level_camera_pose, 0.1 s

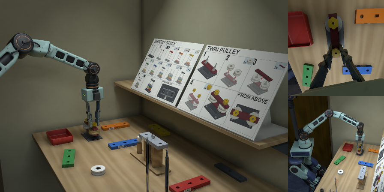R -260 533 1543, 0 100 0, 77 0 63, 29. Camera 628, 0 25 97, 100 0 0
R435633636500600500577500563029

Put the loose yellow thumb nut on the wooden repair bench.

R435633636500600500538500593016
